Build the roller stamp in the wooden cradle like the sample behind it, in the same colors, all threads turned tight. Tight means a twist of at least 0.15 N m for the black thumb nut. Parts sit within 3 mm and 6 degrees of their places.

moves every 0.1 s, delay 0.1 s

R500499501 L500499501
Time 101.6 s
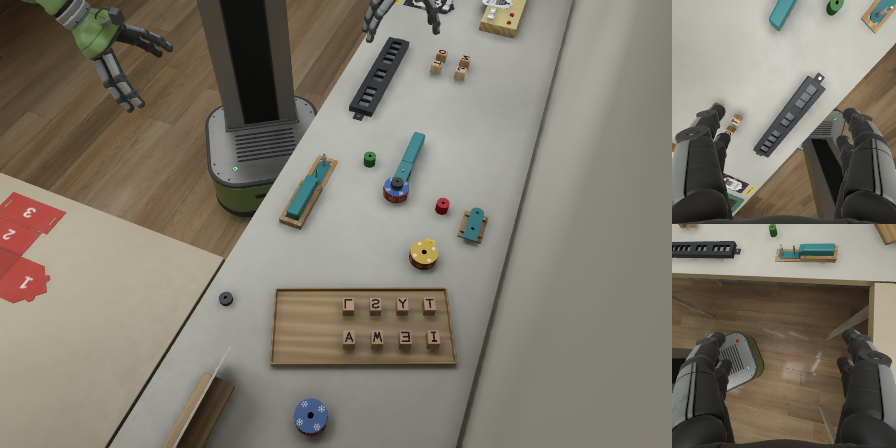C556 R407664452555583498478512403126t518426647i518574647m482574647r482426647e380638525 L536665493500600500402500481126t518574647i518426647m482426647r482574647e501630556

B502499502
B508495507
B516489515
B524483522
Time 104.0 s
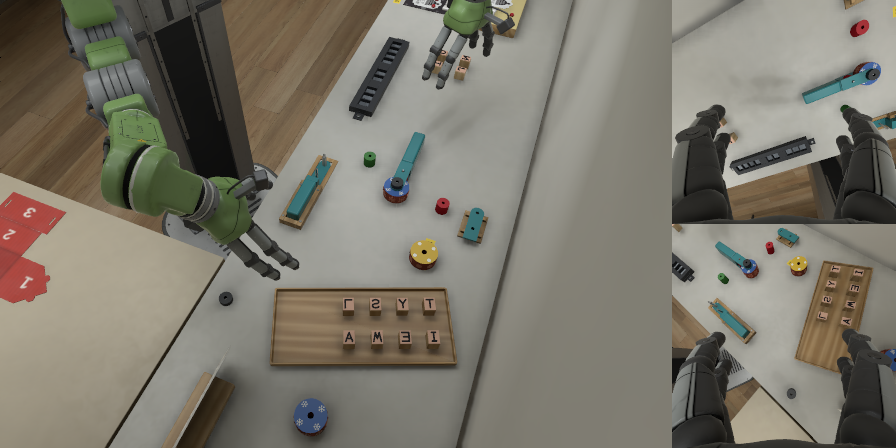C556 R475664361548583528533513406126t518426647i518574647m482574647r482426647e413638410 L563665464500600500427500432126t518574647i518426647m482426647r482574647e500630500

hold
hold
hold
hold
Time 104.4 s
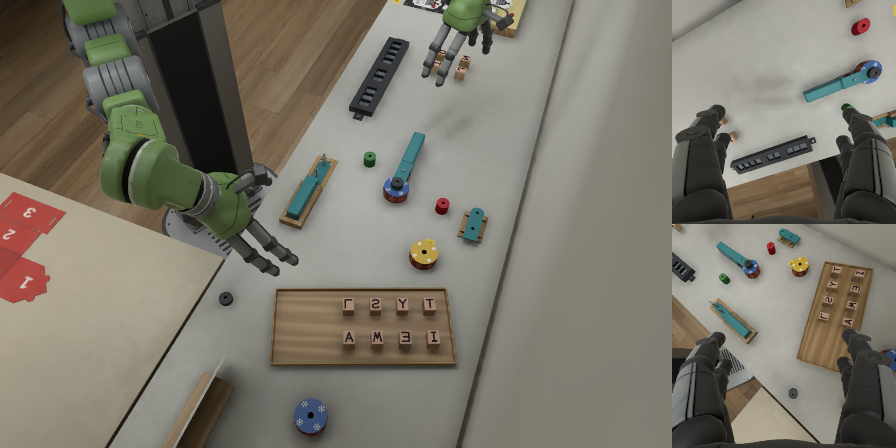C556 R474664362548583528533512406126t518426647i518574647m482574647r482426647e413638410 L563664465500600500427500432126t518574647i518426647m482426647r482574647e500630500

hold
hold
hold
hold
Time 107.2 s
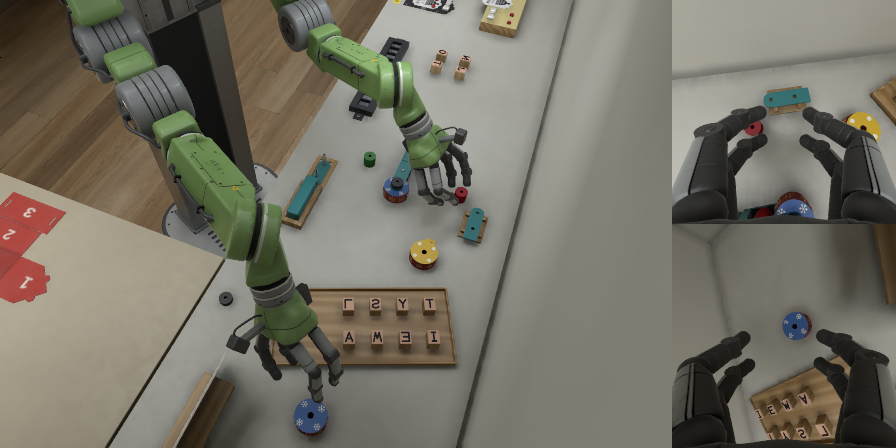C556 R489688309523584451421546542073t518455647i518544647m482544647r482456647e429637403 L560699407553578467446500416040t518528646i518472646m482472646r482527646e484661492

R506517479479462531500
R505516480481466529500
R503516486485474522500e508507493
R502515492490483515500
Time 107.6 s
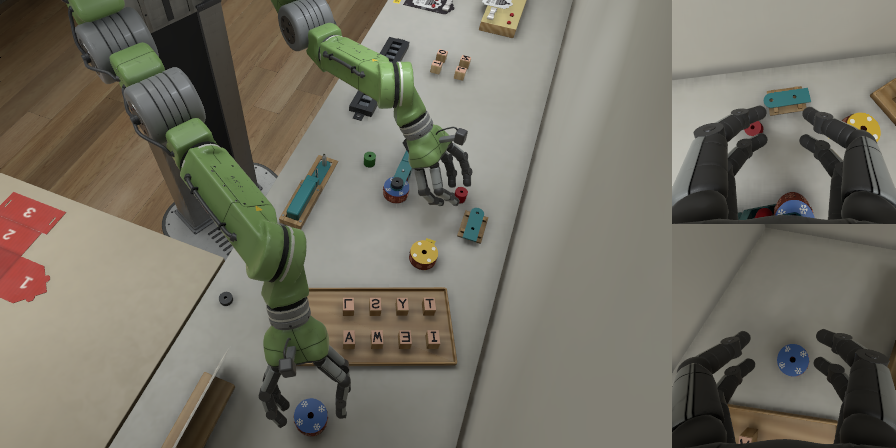C556 R492695299518577439402511485073t518455647i518544647m482544647r482456647e434635399 L560699407553578467446500416040t518528646i518472646m482472646r482527646e484661492

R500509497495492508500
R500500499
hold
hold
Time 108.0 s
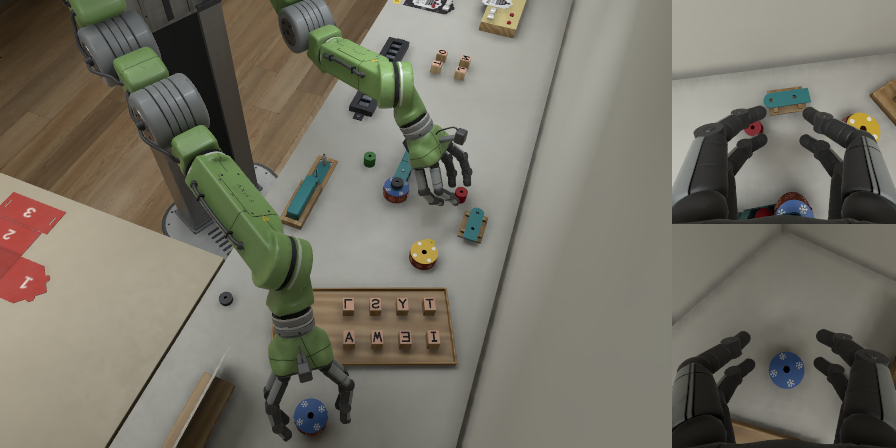C556 R493698298517575436403500474073t518455647i518544647m482544647r482456647e435637398 L560699407553578467446500416040t518528646i518472646m482472646r482527646e484662492

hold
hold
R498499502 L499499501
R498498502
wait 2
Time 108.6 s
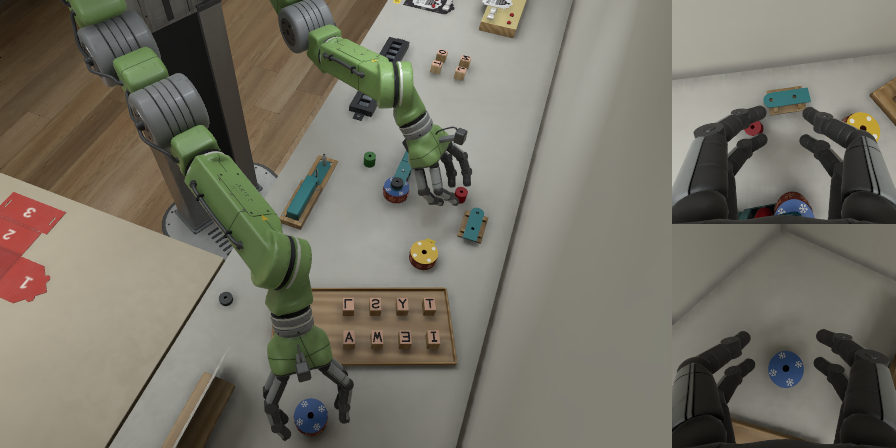C556 R492698298517575436403500474073t518455647i518544647m482544647r482456647e435637398 L560699407553578467446500416040t518528646i518472646m482472646r482527646e484662492

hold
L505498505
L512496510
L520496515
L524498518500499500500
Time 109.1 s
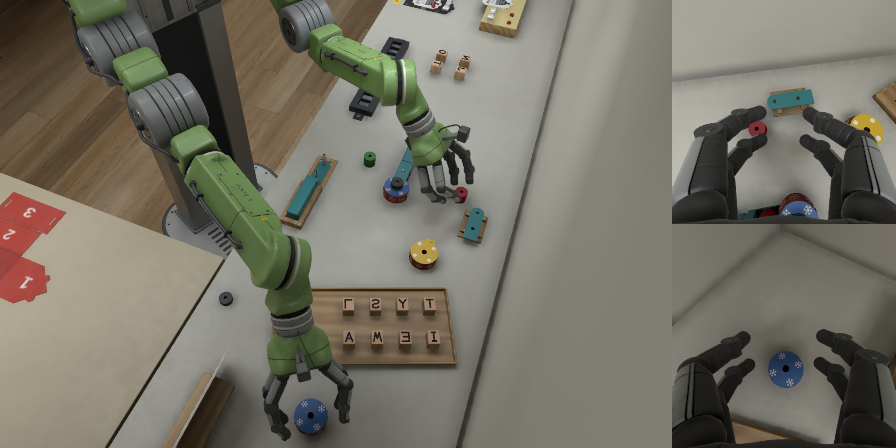C556 R492698298517575436403500474073t518455647i518544647m482544647r482456647e435637398 L563698410552578466446500416040t518528646i518472646m482472646r482528646e485662493

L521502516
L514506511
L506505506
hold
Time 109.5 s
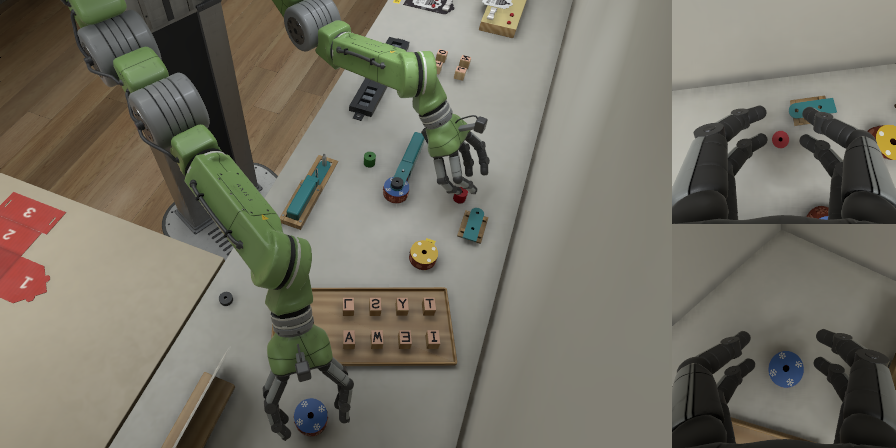C556 R492698298517575436403500474073t518455647i518544647m482544647r482456647e435637398 L570699415553578467447500415040t518528646i518472646m482472646r482528646e487662494

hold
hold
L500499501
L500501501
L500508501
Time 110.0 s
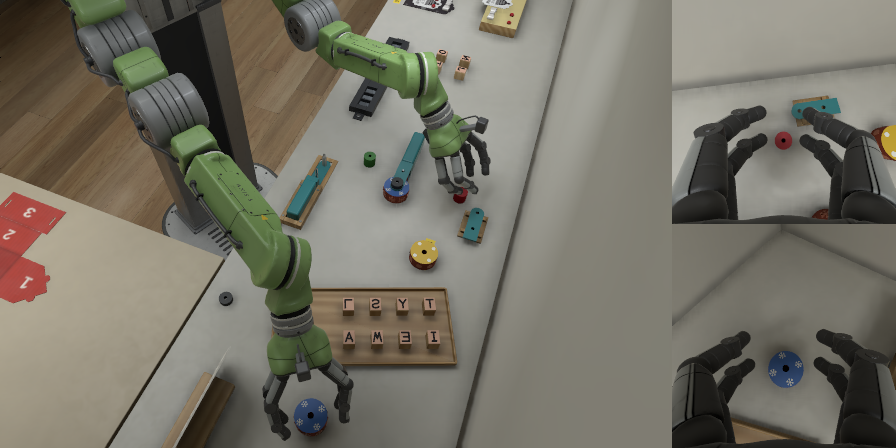C556 R492698298517575436403500474073t518455647i518544647m482544647r482456647e435637398 L571700415553578467447500415040t518528646i518472646m482472646r482528646e487662494

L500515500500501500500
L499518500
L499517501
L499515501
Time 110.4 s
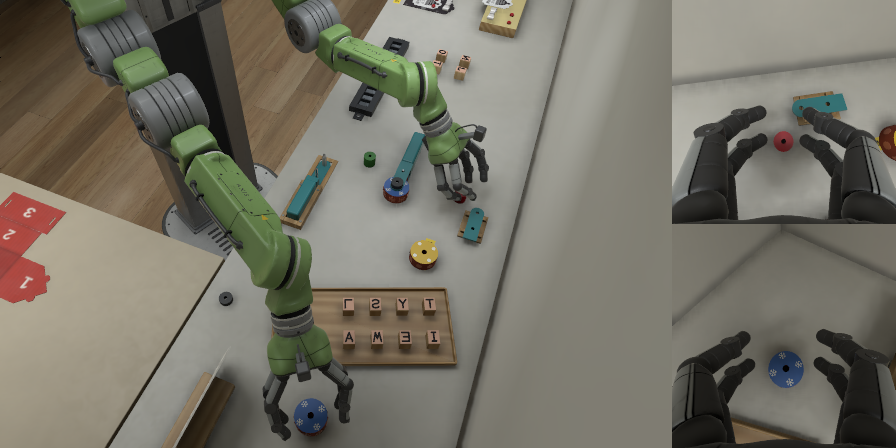C556 R492698298517575436403500474073t518455647i518544647m482544647r482456647e435637398 L571706415552578467446500416040t518528646i518472646m482472646r482528646e487664494

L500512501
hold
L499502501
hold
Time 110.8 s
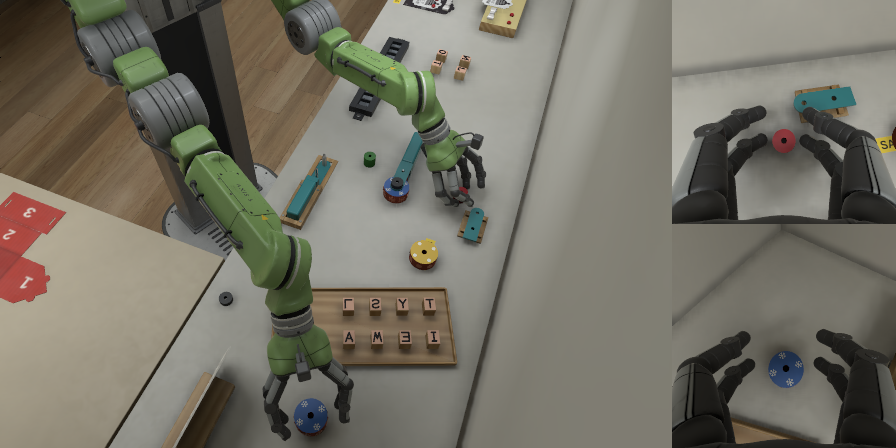C556 R492698298517575436403500474073t518455647i518544647m482544647r482456647e435637398 L571710415552578467446500416040t518528646i518472646m482472646r482528646e487664494

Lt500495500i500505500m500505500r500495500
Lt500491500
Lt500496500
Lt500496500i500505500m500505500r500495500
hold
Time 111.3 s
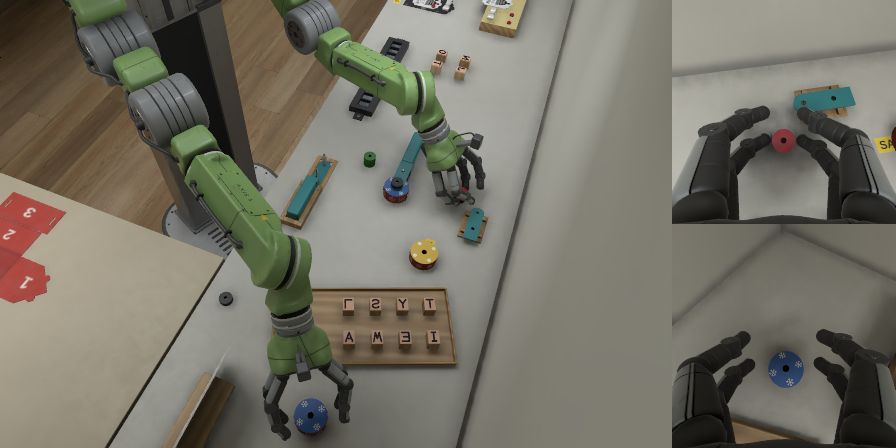C556 R492698298517575436403500474073t518455647i518544647m482544647r482456647e435637398 L571710415552578467446500416029t518521646i518477646m482477646r482523646e487664494

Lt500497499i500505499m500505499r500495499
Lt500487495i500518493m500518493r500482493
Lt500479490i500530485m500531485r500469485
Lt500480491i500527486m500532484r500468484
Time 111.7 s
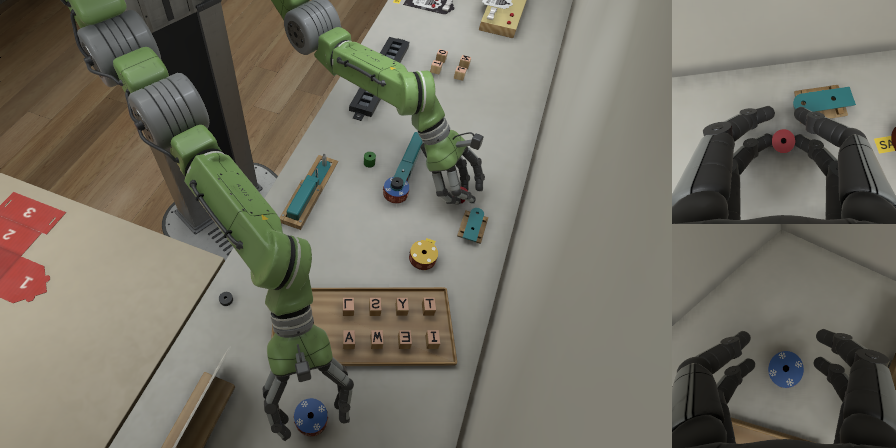C556 R492698298517575436403500474073t518455647i518544647m482544647r482456647e435637398 L571710415552578467446500416015t518516645i518485645m482481646r482519646e487664494

Lt500511505i500486506m500500501r500501501
Li500485507
Lm500500501r500501501
Lr500500501
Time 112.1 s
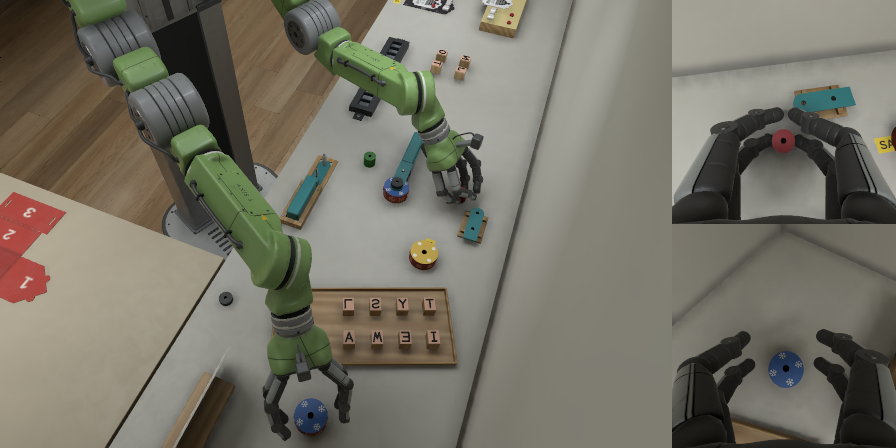C556 R492698298517575436403500474073t518455647i518544647m482544647r482456647e435637398 L571710415552578467446500416016t518517646i518485645m482480647r482520647e487664494

Lr500499501
Lm500502500r500498500
hold
L499495501
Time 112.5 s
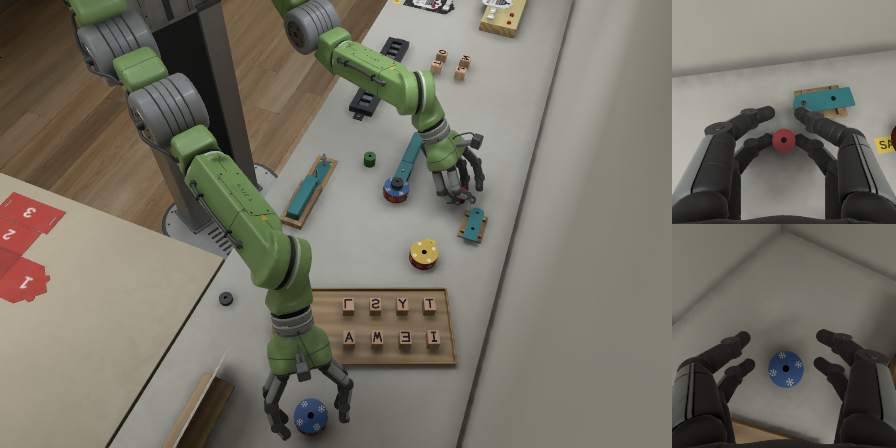C556 R492698298517575436403500474073t518455647i518544647m482544647r482456647e435637398 L571710415552578467446500416021t518519646i518482646m482480647r482520648e487664494

L498486501m500503499r500497499
L490475503500504501500
L476469505502509502500
L464469507503513502500r500497499
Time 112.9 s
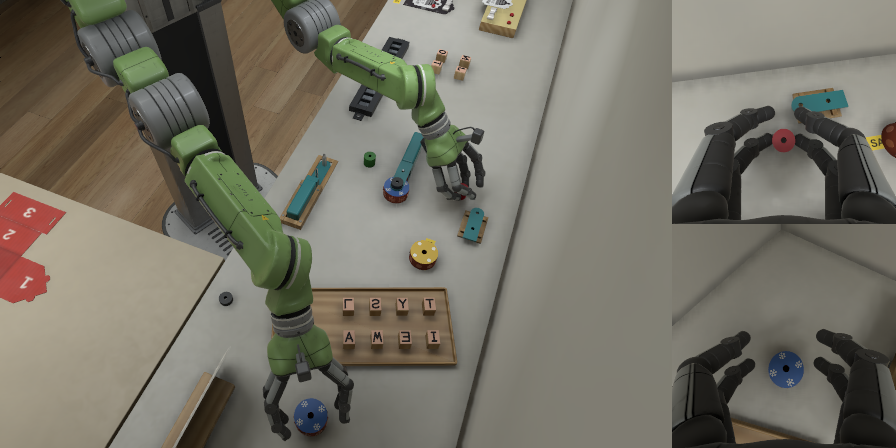C556 R492698298517575436403500474073t518455647i518544647m482544647r482456647e435637398 L568703415551579465443500418021t518519646i518482646m482480647r482520647e485663496

L456475508504517503500m500503499
L452482508504519503500
L452486508503519503500r500496498
L452491508502519503500m500504499
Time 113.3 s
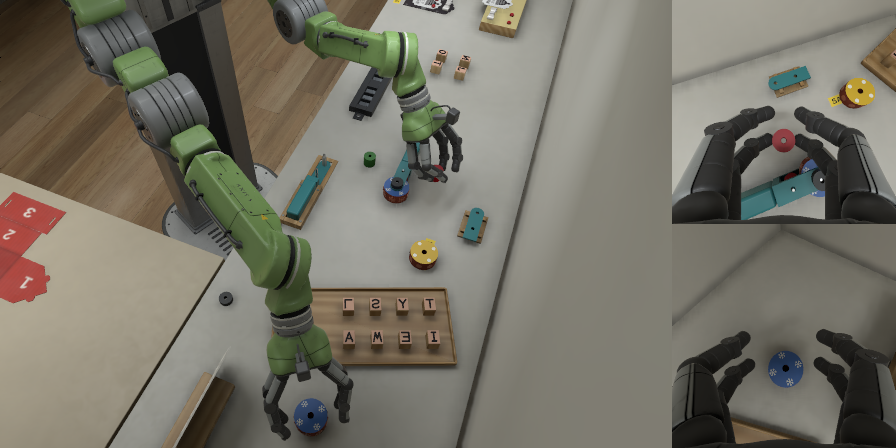C556 R492698298517575436403500474073t518455647i518544647m482544647r482456647e435637398 L550694418539582459426502433021t518519646i518482646m482480647r482520647e478662504

L451493508501520502500
L451495508501520502500
L451496509500520502500
L451498508499520501500
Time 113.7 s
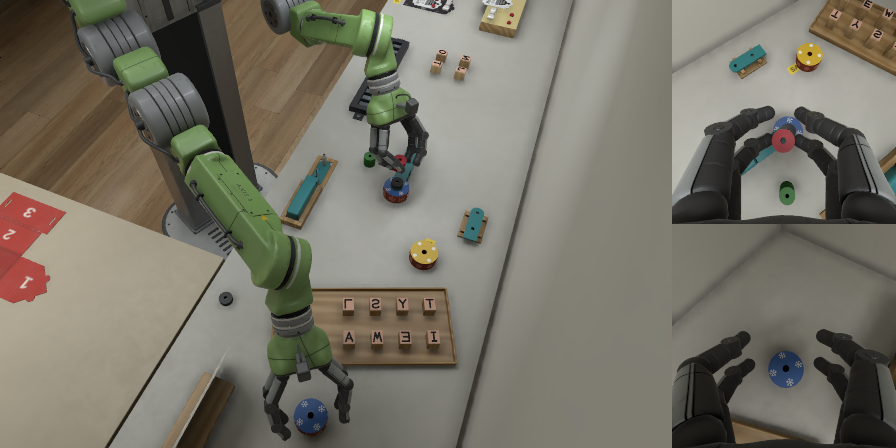C556 R492698298517575436403500474073t518455647i518544647m482544647r482456647e435637398 L533691421527583452412501452021t518519646i518482646m482480647r482519646e472662510

L451500508499520501500
Re501498499 L452502508498520501500m500505498r500496499e486505521
L452503508497520500500
L452506508496519500500
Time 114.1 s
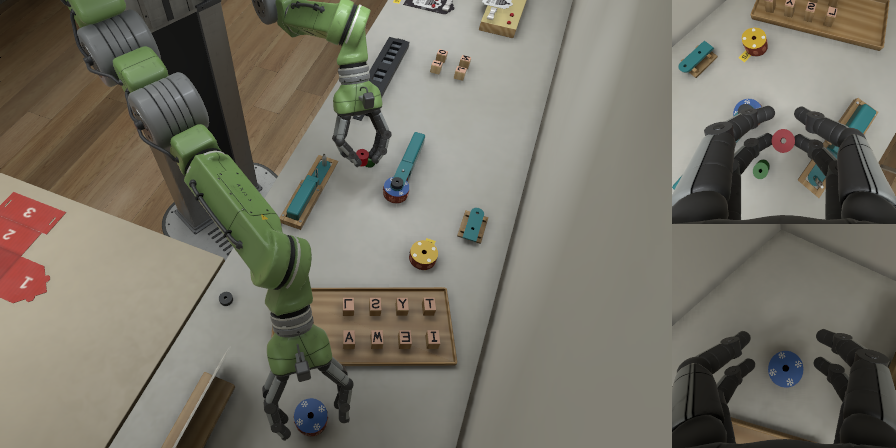C556 R492698298517575436403500474073t518455647i518544647m482544647r482456647e435637398 L510691424511582444402500481021t518519646i518482646m482481647r482519646e464664522

L453509508495518500500
L460512507496516500500r500495499
L471514505497512500500
L483512503498507500500m500505499
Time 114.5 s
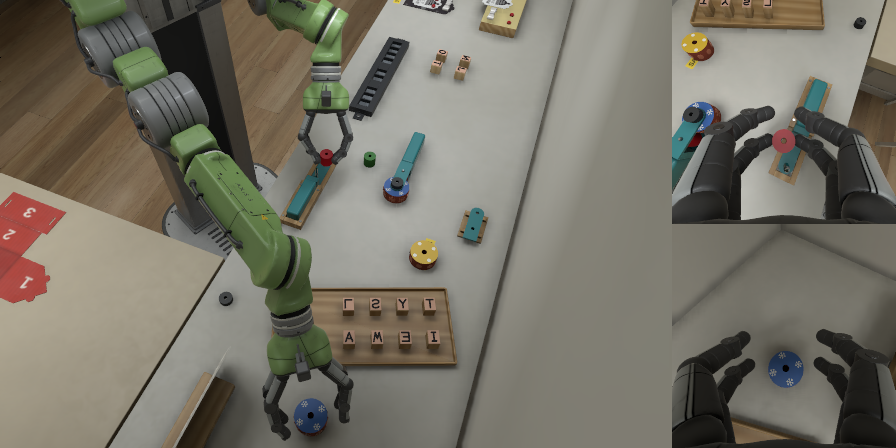C556 R492698298517575436403500474073t518455647i518544647m482544647r482456647e435637398 L494694426499579439400500502021t518519646i518482646m482481646r482520646e460665530

hold
hold
hold
Lr500494499
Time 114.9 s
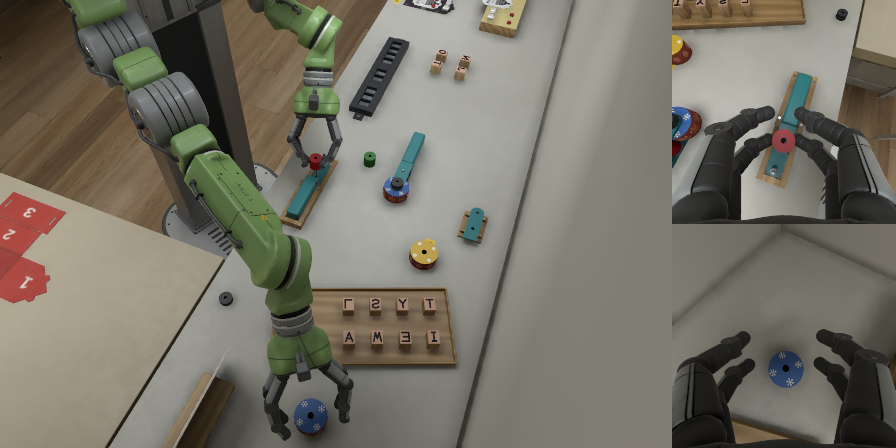C556 R492698298517575436403500474073t518455647i518544647m482544647r482456647e435637398 L490697426495578438400501508021t518519646i518482646m482481647r482519647e459665533

L500501502m500506498
L500503503
L500505503
L499506502
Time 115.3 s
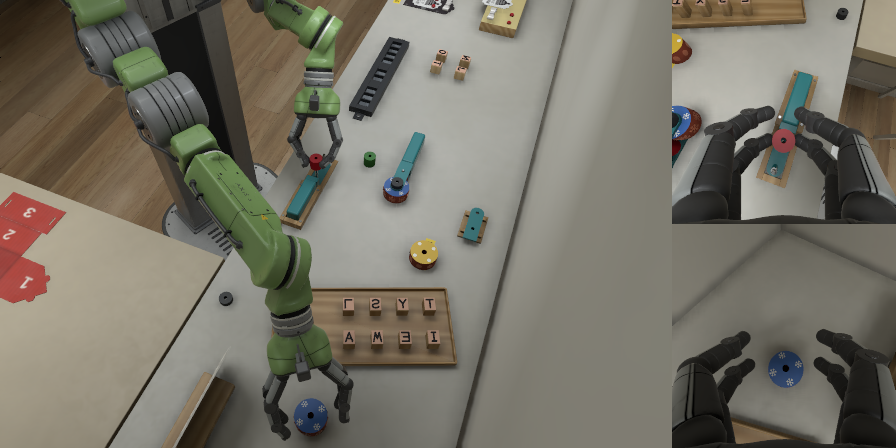C556 R492698298517575436403500474073t518455647i518544647m482544647r482456647e435637398 L490698427495578438400500508021t518519646i518482646m482481647r482519647e458665533

L499506501
L499506501
L500508501
L500512501
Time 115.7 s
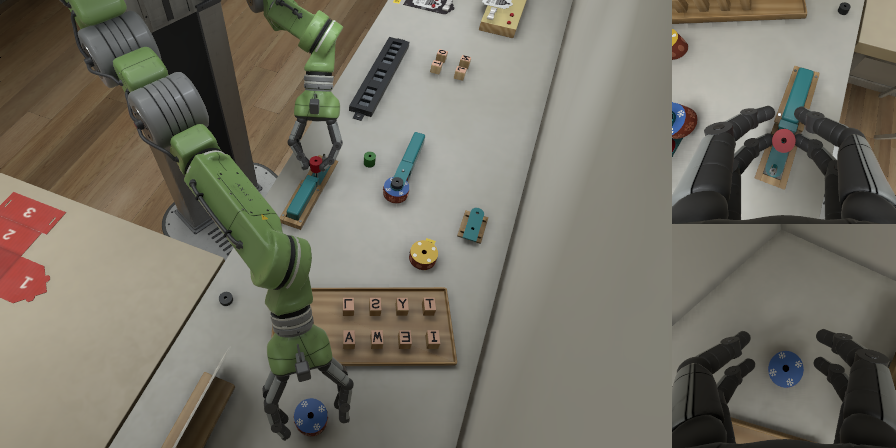C556 R492698298517575436403500474073t518455647i518544647m482544647r482456647e435637398 L490701427495578438400500508021t518519646i518482646m482481647r482519647e458666534

L500515501m500506498r500493498
L499515501
L499513501
L499509501m500507498
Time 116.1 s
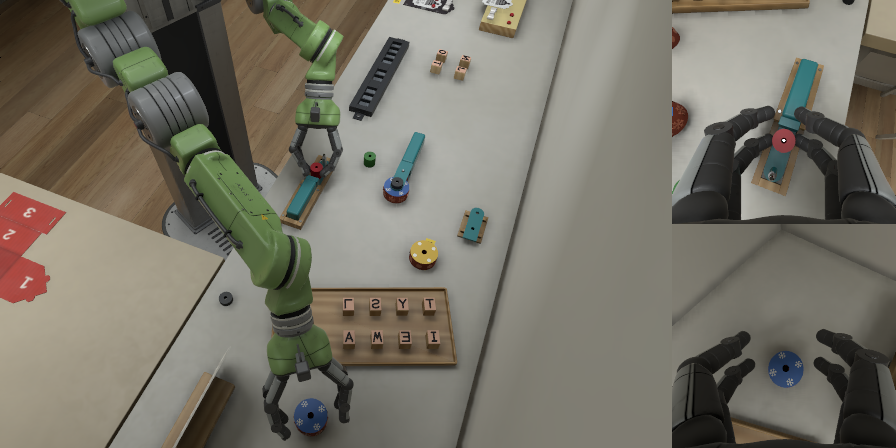C556 R492698298517575436403500474073t518455647i518544647m482544647r482456647e435637398 L490707427495578438400500508021t518519646i518482646m482481647r482519647e458667534

Lr500493497
L500501501
hold
hold
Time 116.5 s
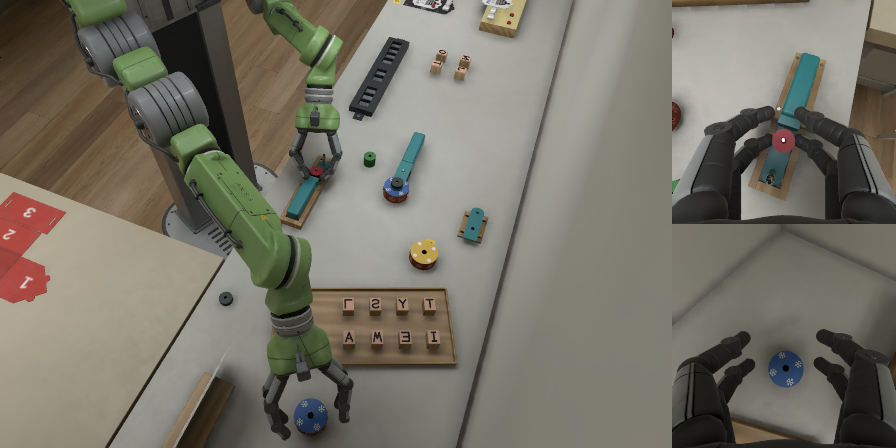C556 R492698298517575436403500474073t518455647i518544647m482544647r482456647e435637398 L490709427495578438400500508021t519519646i518482646m482481647r482519646e458667534

hold
Lt500504501i500496500m500504499r500497498
Lt500508500i500493500m500500499r500501498
Lt500509501m500499499r500501499
Lt499508500m500498499r500502499
